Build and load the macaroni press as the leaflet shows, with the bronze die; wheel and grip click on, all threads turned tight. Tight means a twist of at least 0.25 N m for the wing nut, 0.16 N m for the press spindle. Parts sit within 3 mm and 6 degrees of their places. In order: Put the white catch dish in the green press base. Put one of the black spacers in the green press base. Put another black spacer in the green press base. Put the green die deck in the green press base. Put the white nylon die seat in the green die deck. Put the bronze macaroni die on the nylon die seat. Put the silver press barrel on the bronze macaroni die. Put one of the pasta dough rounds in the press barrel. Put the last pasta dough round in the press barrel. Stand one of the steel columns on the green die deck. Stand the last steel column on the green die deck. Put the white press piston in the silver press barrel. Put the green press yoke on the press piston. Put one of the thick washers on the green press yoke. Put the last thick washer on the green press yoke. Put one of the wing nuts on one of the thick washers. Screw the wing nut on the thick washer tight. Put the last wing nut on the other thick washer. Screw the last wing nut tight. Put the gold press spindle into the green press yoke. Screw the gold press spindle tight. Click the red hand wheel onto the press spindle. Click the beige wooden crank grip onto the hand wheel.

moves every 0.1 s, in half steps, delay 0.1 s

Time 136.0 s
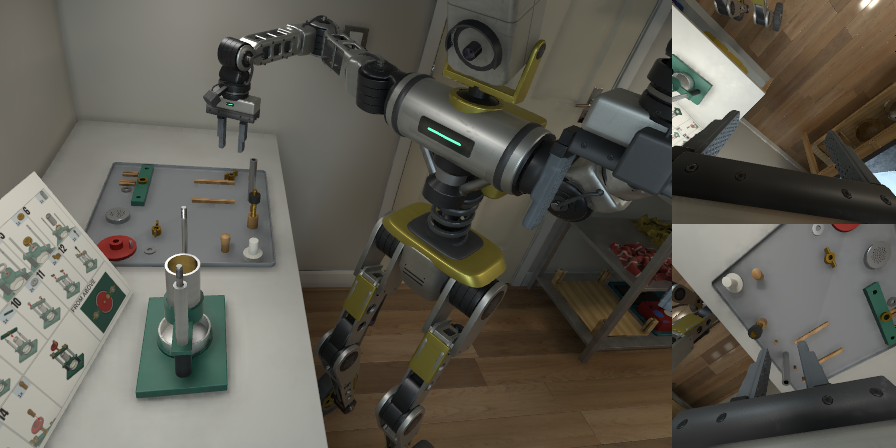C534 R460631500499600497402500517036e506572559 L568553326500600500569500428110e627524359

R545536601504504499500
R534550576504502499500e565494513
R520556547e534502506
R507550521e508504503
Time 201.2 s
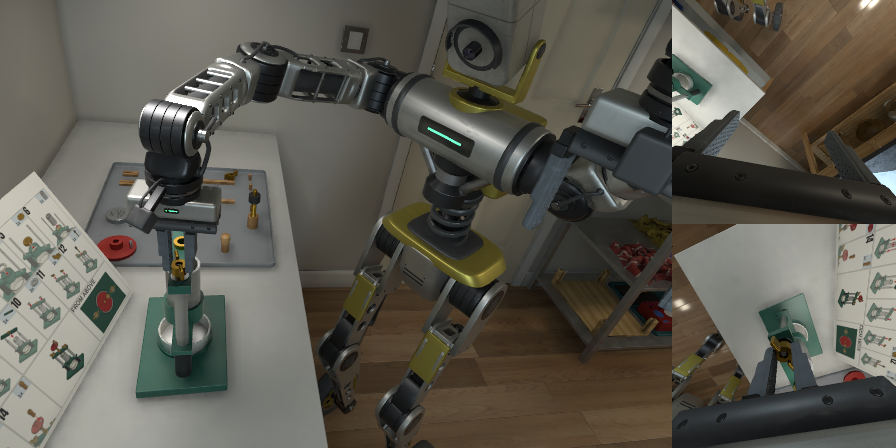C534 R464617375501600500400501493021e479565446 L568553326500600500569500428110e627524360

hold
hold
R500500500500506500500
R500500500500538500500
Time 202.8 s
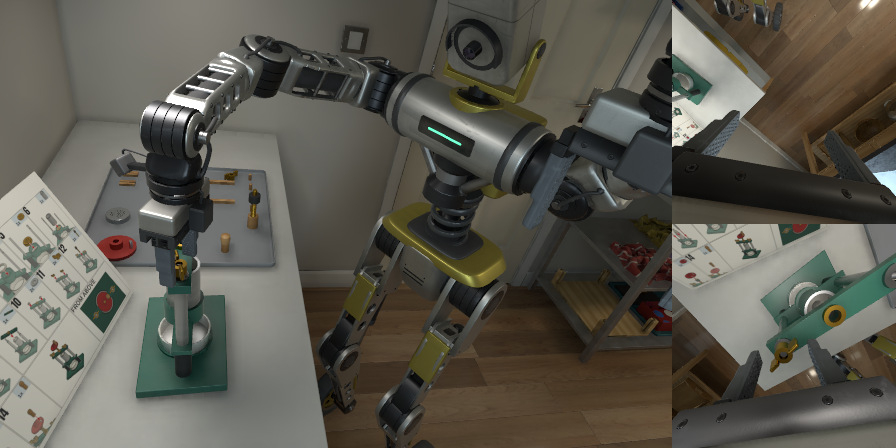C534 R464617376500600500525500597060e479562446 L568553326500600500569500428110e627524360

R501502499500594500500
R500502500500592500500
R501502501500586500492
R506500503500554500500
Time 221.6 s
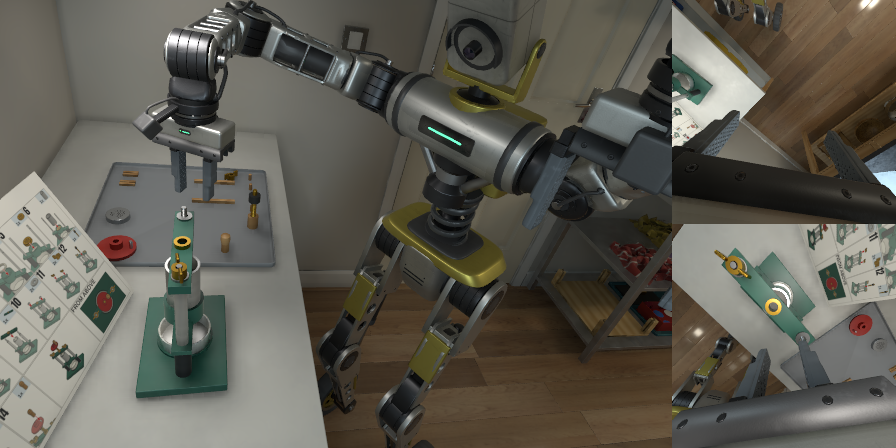C534 R462606409500600500404500528038e467556478 L568553326500600500569500428110e627524360

R492554610
R493552609
R493552609
R493552609
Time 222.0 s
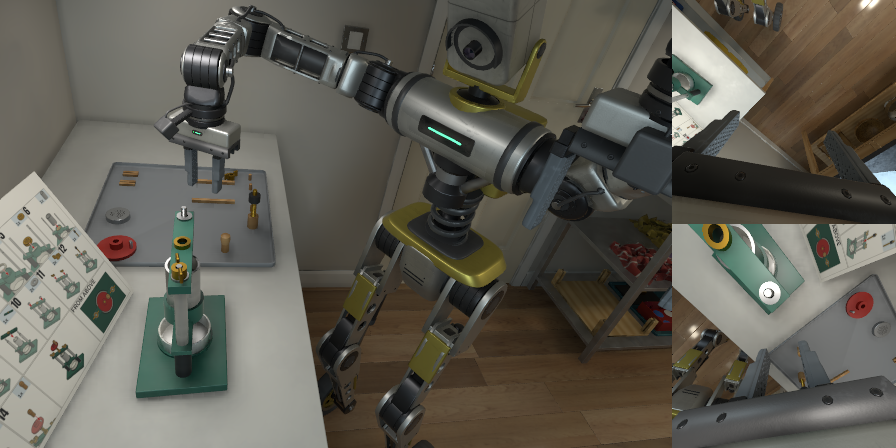C534 R460617432500600500404500528038e465563501 L568553326500600500569500428110e627524360

R492552607
R492552607
R492552607
R492550607500502500500
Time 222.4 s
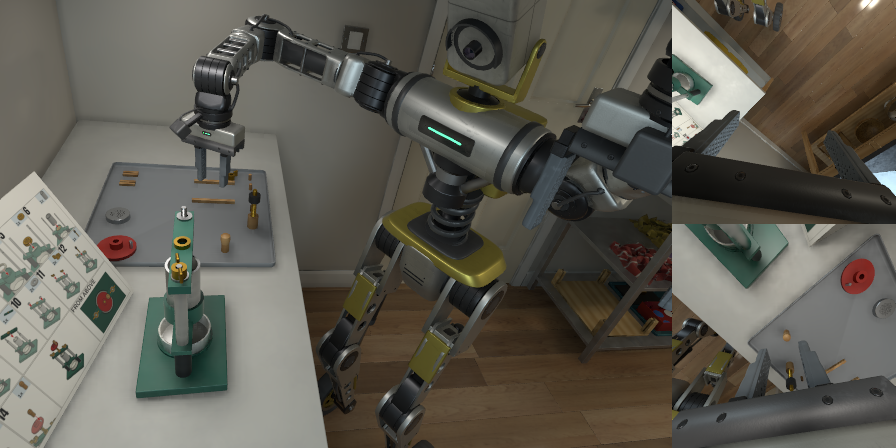C534 R458628455500600500404500528038e470571524 L568553326500600500569500428110e627524360

R492550607
R493552609
R492552607
R492552607e574522562
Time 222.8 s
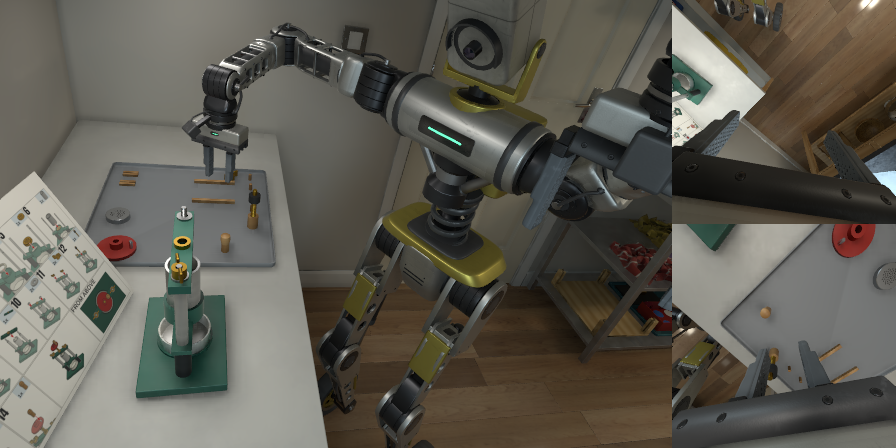C534 R457639479500600500404500528038e484577543 L568553326500600500569500428110e627524360

R492550607e574526554
R492550607e568516545
R492552607e566512537
R492552610
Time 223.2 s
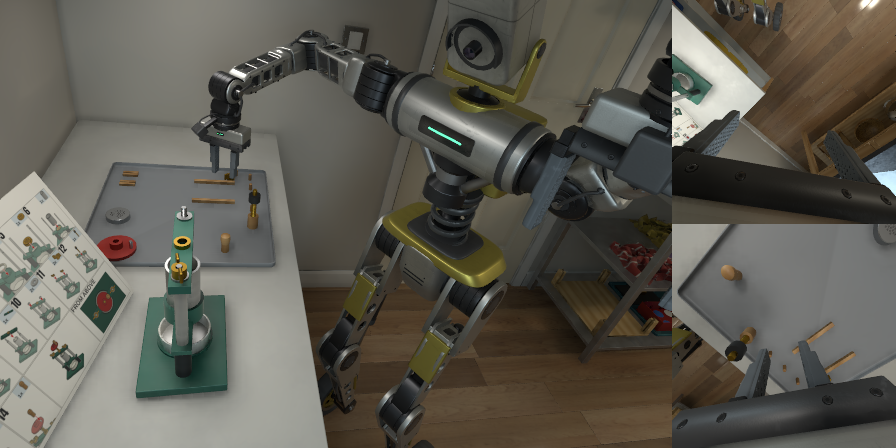C534 R455650502500600500404500528038e499582555 L568553326500600500569500428110e627524360

R491550606500502500500
R493552609
R492550607e535504513
R492550607e529508511
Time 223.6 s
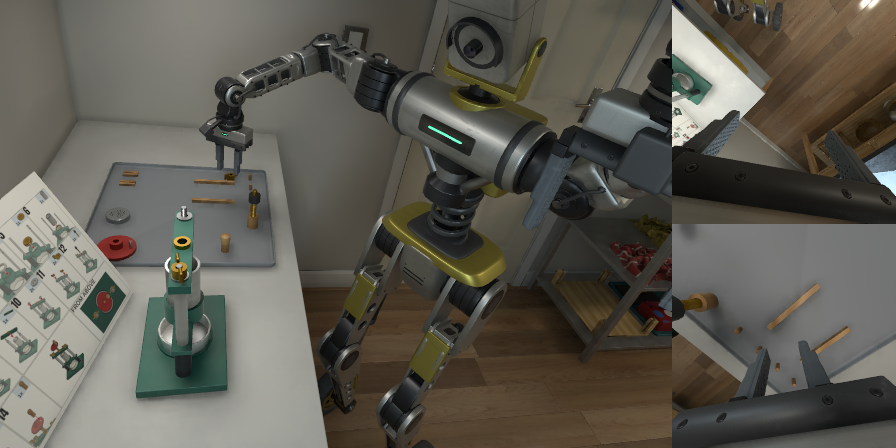C534 R454661525500600500404500529038e510583560 L568553326500600500569500428110e627523360

R492548599e520510506
R494542586e514508503
R496530565
R496520542
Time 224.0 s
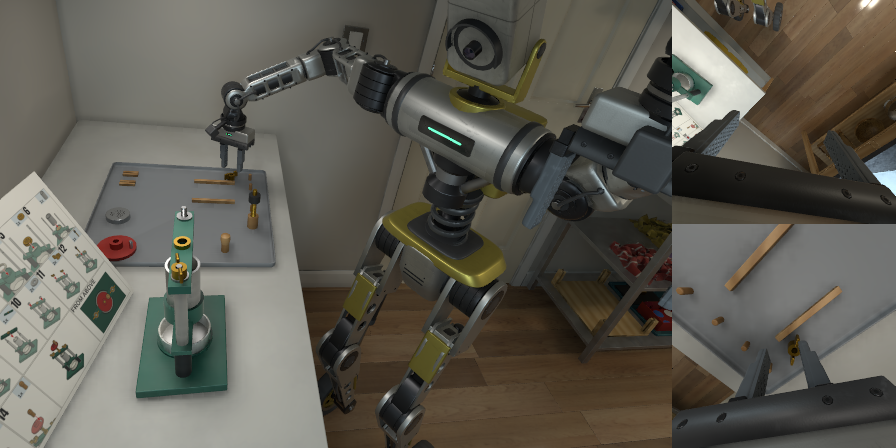C534 R452671545500600500404500529038e515585562 L568553326500600500569500428110e627524360

R498510521
hold
hold
hold
R496510498500502500500
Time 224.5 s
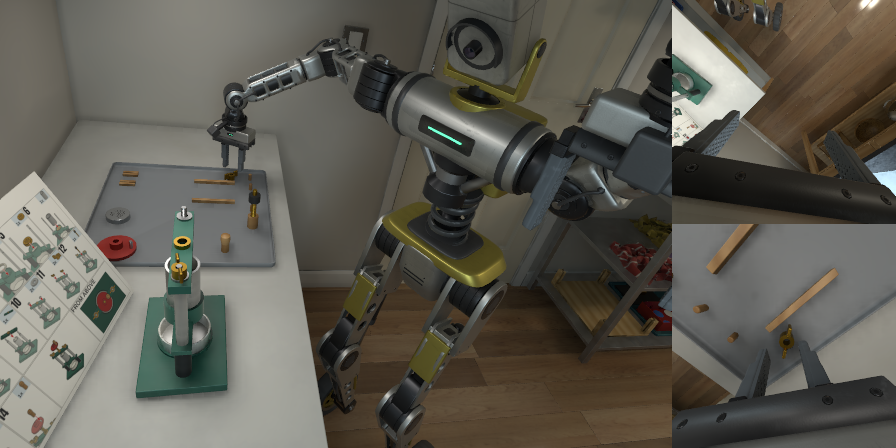C534 R452673549500600500404500529038e515585562 L568553326500600500569500428110e627524360

R493520498
R494526500499502501500
R497528500
R499524501
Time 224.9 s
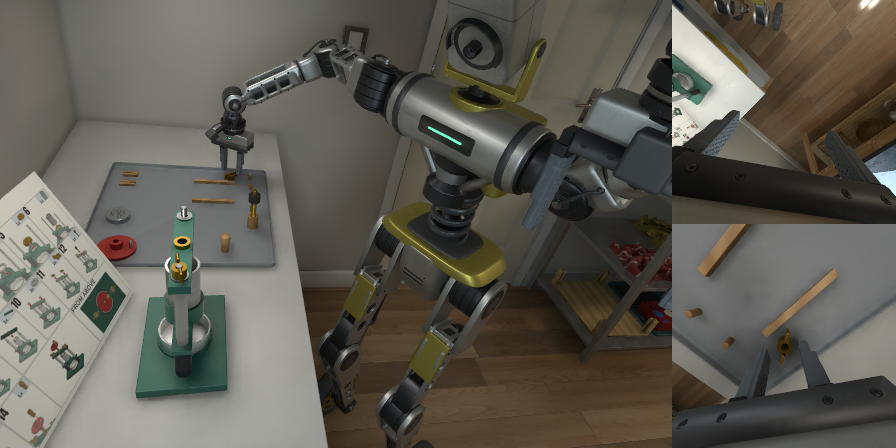C534 R451676549500600500405500530038e513586561 L568553326500600500569500428110e627524360

R499516499
R500508500
hold
hold
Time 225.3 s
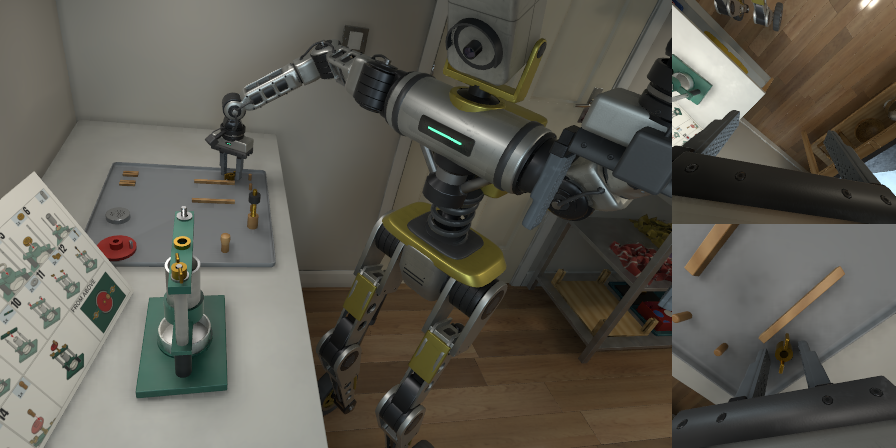C534 R451680549500600500405500531038e511586560 L568553326500600500569500428110e627524360

R500500500500500500493
hold
R500500500500500500493
hold
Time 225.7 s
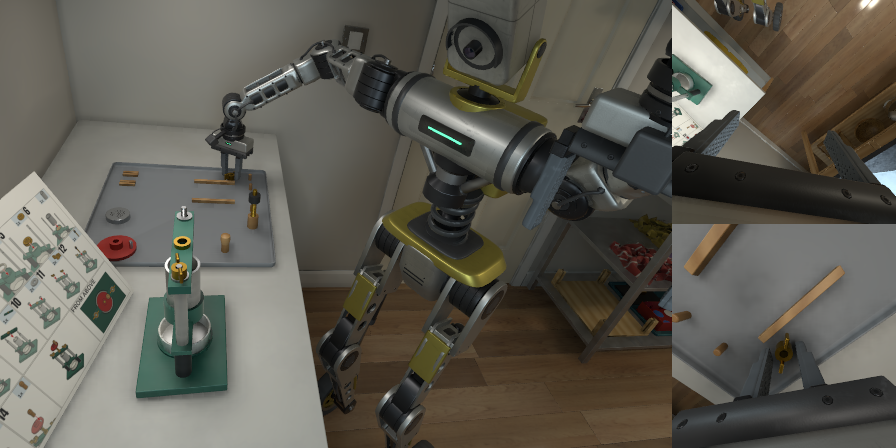C534 R451680549500600500405500531023e511586560 L568553326500600500569500428110e627524360

R500500500500500500493
hold
R500500500500500500493
hold
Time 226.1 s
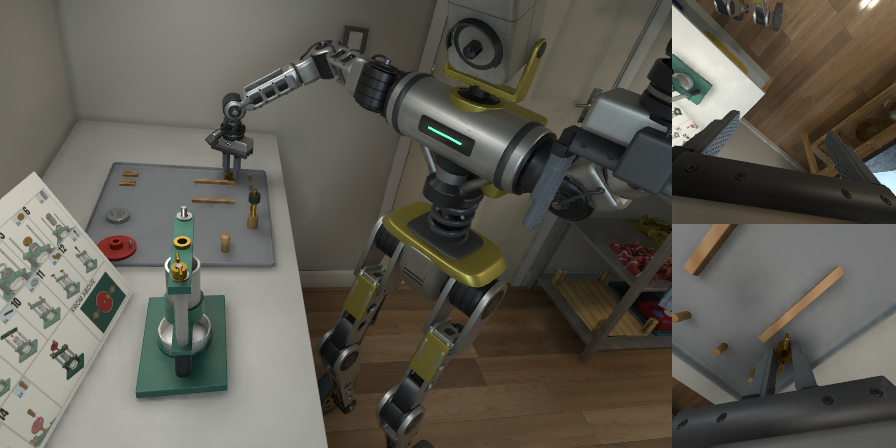C534 R451680549500600500405500531020e511586560 L568553326500600500569500428110e627524360

hold
R500500500500500500504
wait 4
R500482500e513502505
R502462496501498499500
R500444477
R501434455500498500500
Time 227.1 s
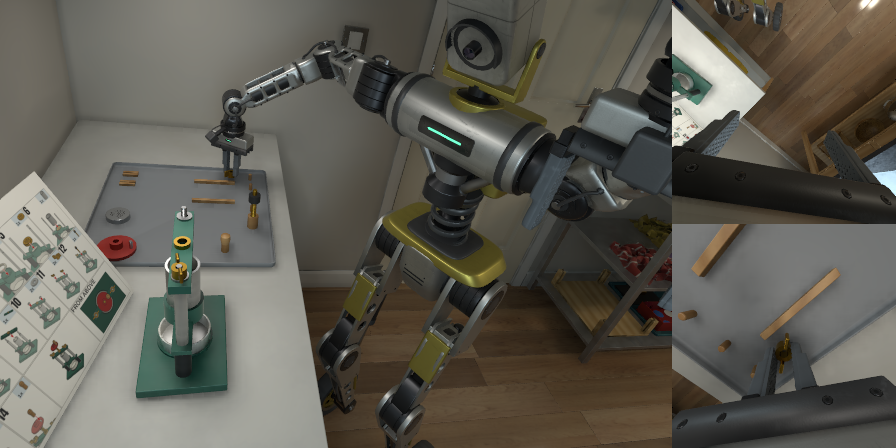C534 R451676549500600500405500530020e513586561 L568553326500600500569500428110e627524360

R502434424e506490503
R504442400e489494497
R504446388e471496489
R505448387e461494485
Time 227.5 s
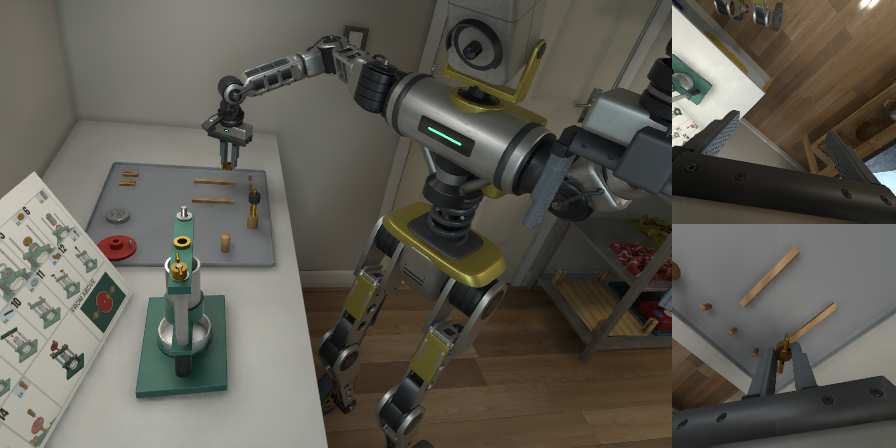C534 R451663534499600500404499529020e514583561 L568553326500600500569500428110e627524360

R504448386e455496482
R502448387e445498475
R504448388
R504448388
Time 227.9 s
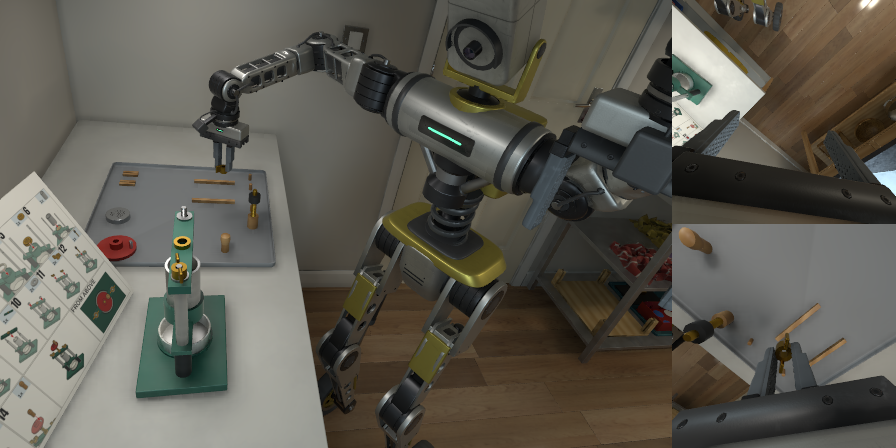C534 R452652509500600500404500529020e504582558 L568553326500600500569500428110e627524360

R504448388
R504448388
R504448388
R504448386
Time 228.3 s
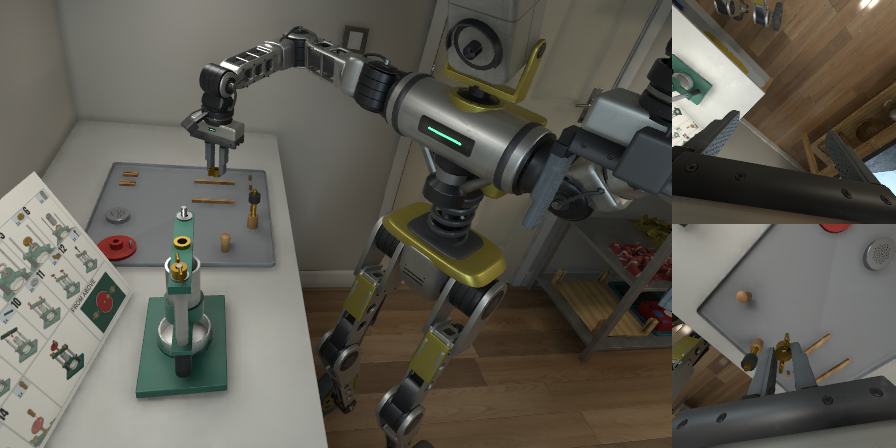C534 R453641486500600500404500529020e489579548 L568553326500600500569500428110e627524360

R502448387
R504446388
R504446388e445464405
R504448388500500500500e453460399
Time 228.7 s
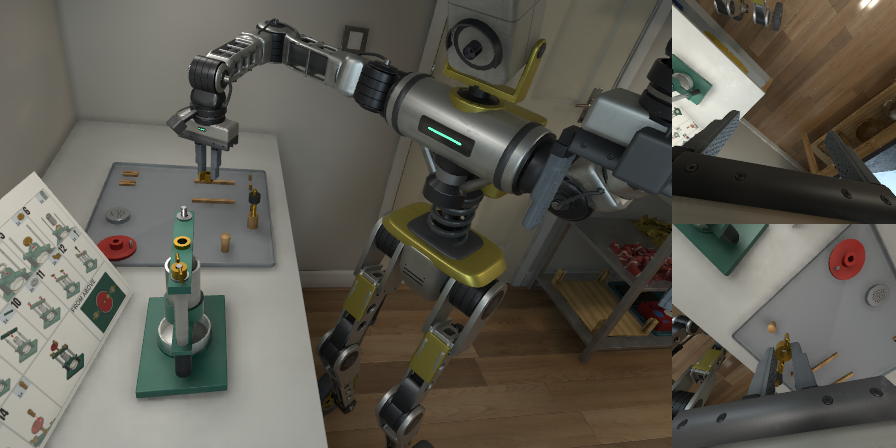C534 R454629461500600500404500529020e474574531 L568553326500600500569500428110e627524360

R504448388e463460397
R505448387
R502446387
R504448388
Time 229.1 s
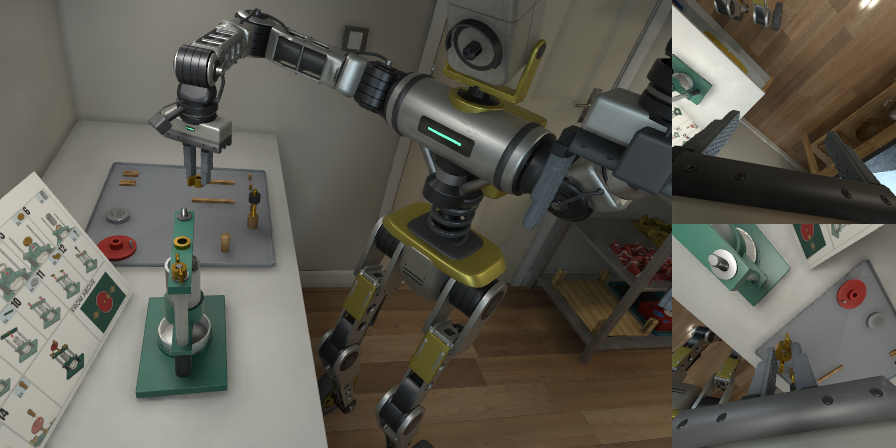C534 R455618437500600500404500529020e466565508 L568553326500600500569500428110e627524360

R504456397
R503468411
R503494445
R501518475
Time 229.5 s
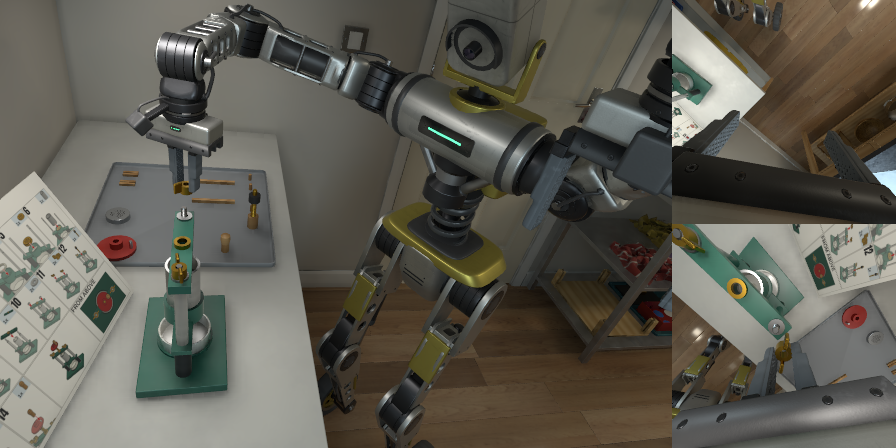C534 R455609415500600500404500529020e465560487 L568553326500600500569500428110e627524360

R499520493
hold
hold
hold
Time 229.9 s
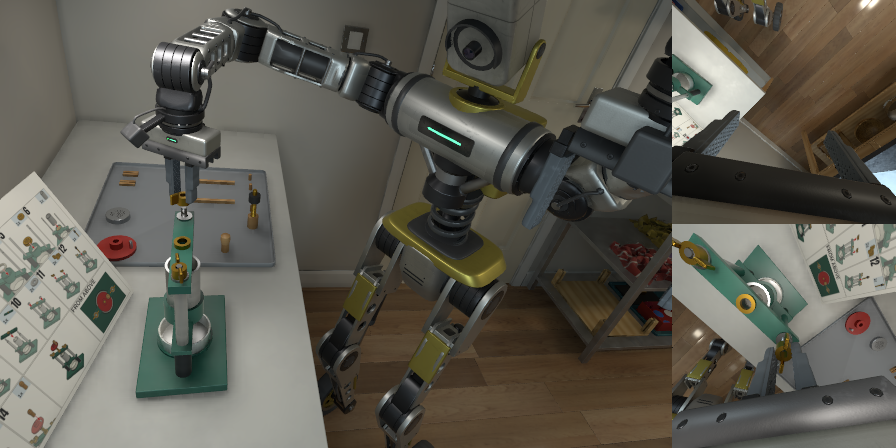C534 R456611412500600500404500529020e465561483 L568553326500600500569500428110e627524360

R500506503
R501512504
R500514503
R500512500
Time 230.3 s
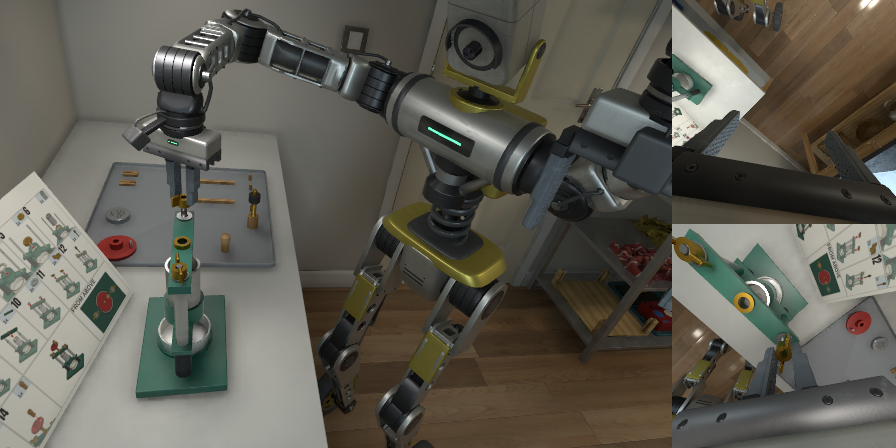C534 R456613412500600500404500529020e465562484 L568553326500600500569500428110e627524360

R500512500
R500516500
R500520500
R500526500501502499500
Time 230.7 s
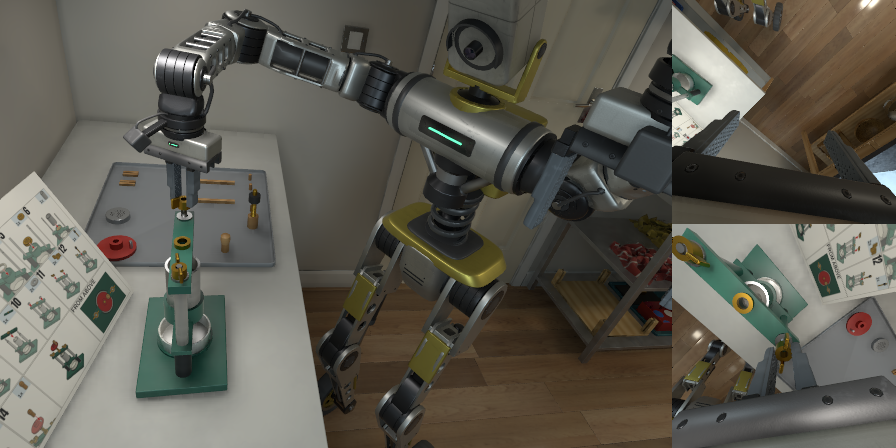C534 R456614412499600499404500530020e464562484 L569553326500600500569500428110e627524360

R500526500501516499500
R499524499501530499500
R499522499501536499500
R499520499501538499500
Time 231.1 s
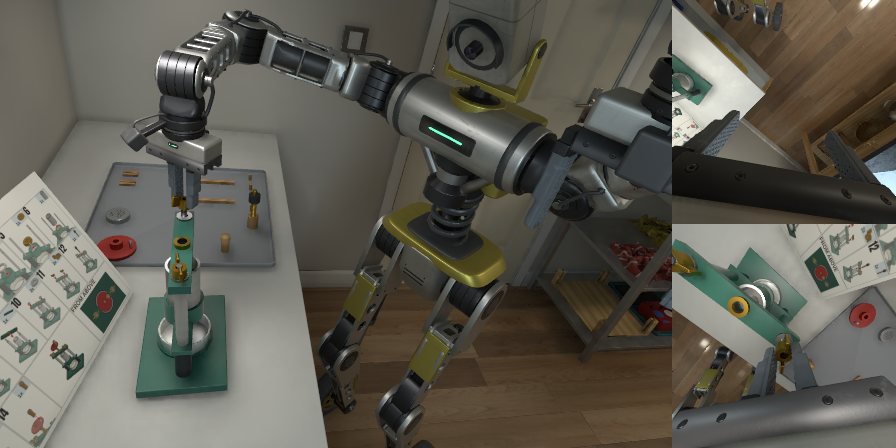C534 R456614413499600499410500543020e464562485 L569553326500600500569500428110e627524360

R500514500501538499500e501494501
R500504500500536500500
R499504501500524500500
hold
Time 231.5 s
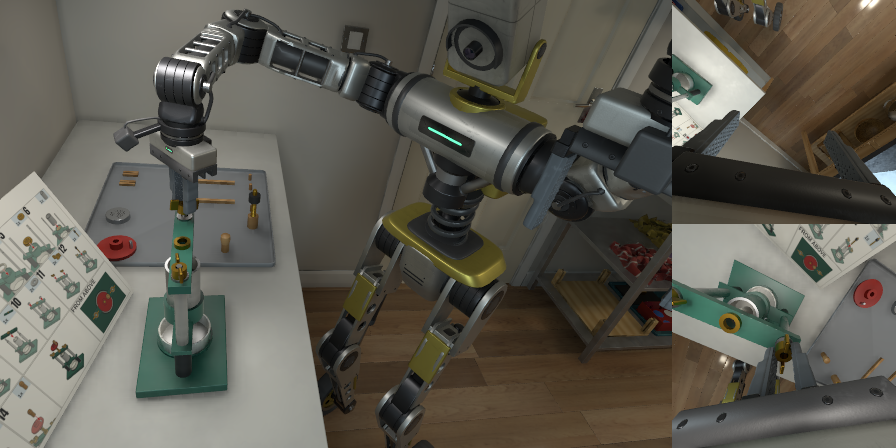C534 R456616412500600500424500565020e465562484 L569553326500600500569500428110e627524360

hold
hold
R499504501500500500532
hold
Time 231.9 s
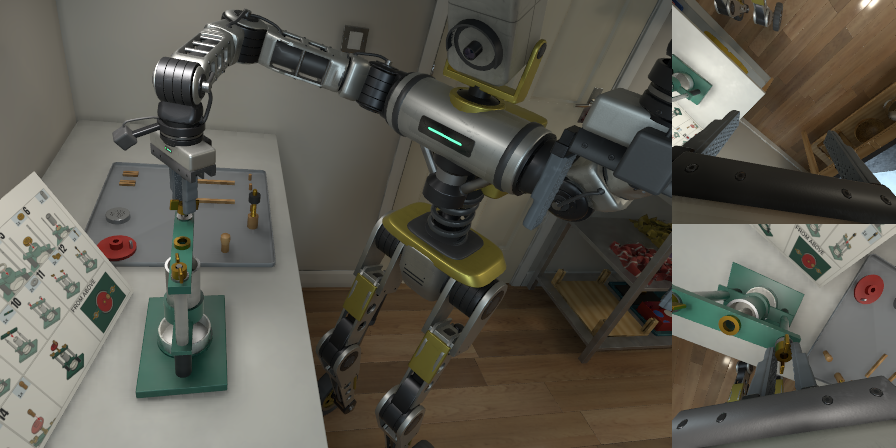C534 R456616412500600499425501566021e465562484 L569553326500600500569500428110e627524360

hold
hold
R503500497501524501500
R504506490501566501500
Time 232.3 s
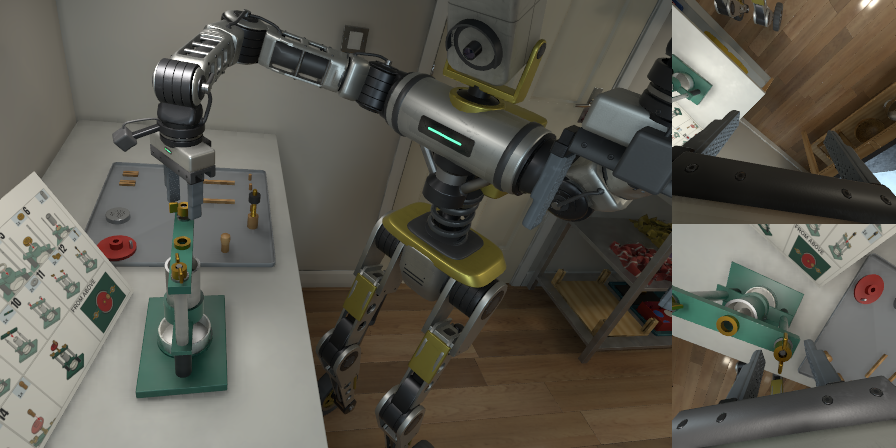C534 R456617412500600500426500567052e464562484 L568553326500600500569500428110e627524360

R511506492500570500500
R521504502500534500500
R530502508500498500500
R537500504500484500500
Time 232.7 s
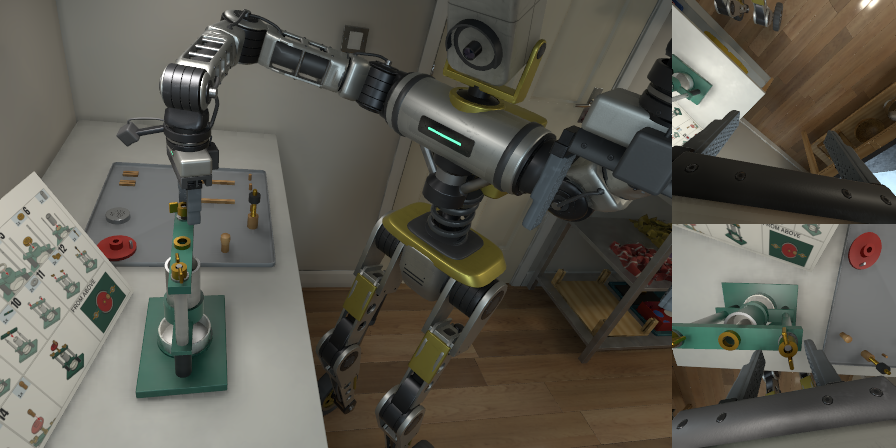C534 R459618412500600500453500588052e465562483 L568553326500600500569500428110e627524360

R540500492500480500500
R536500480500478500500
R525502471500478500500
R512502466500478500500
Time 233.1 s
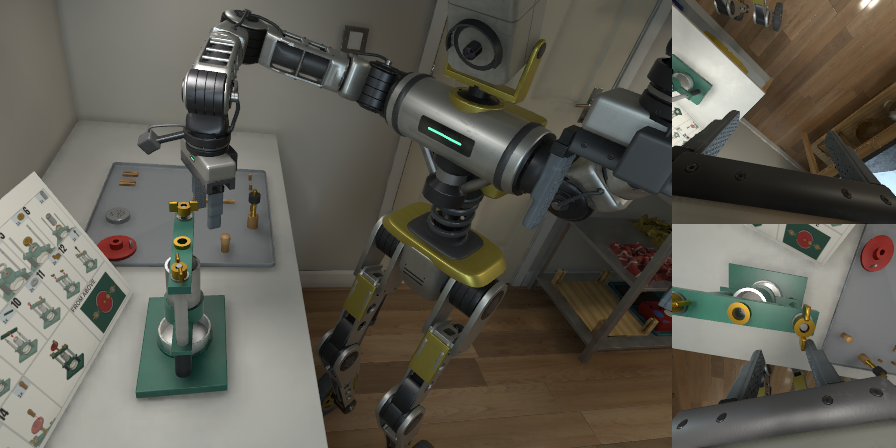C534 R466618410499600500441500580052e465561482 L568553326500600500569500428110e627524360

R495500463500478500500
R477500461500480500500
R467500468500480500500
R464500479500478500500
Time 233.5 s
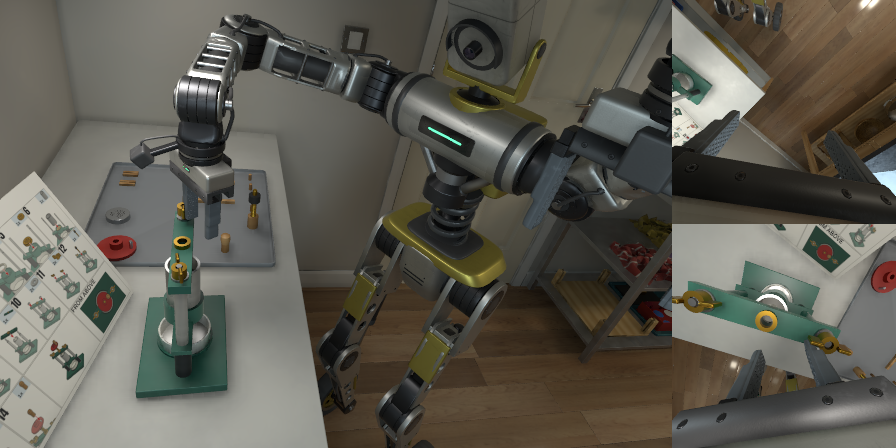C534 R463618401500600500428500569052e466562473 L568553326500600500569500428110e627524360

R463500499500478500500
R464502518499480501500
R471502531499480501500
R481502538500480500500
